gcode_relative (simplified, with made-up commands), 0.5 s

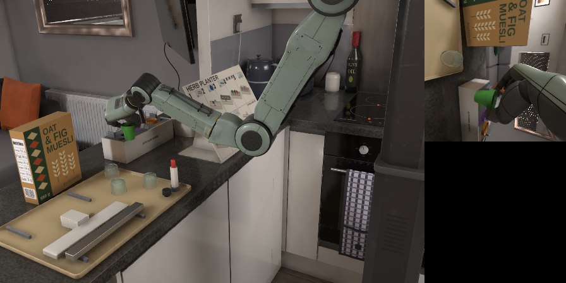R 755 -5 159, 32 -69 -65, 91 42 0, 32, tips 20 21 149, 19 88 150, 8 54 76, -13 52 67. Base. Camera -173 976 603, 48 -80 -37, -86 -50 -4

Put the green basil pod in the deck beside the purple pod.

G91 G1 X73.0 Y-62.7 Z-0.4 A-0.2 B0.2 C-13.4 S16.5
